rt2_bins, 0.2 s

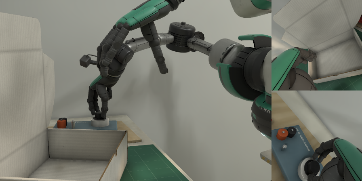R 516 -333 76, 0 0 -100, 43 -90 0, 35, tips 14 21 124, 24 72 125, 5 71 125, -10 41 59, -22 41 54. L 464 50 244, -1 0 -100, -100 0 1, 96, tips 15 12 123, 21 -106 124, 4 -106 125, -13 -107 122, -28 -104 102. Base. Camera 560 661 296, -16 -98 -15, -99 16 -1

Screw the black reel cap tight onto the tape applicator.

0 128 127 129 128 128 206 162 128 129 128 128 128 128 129 129 128 128 127 129 128 128 129 128 128 128 128 128 128 0 128 128 128 128 128 128 128 128 128 128 128 128 128 128 128 128 128 128
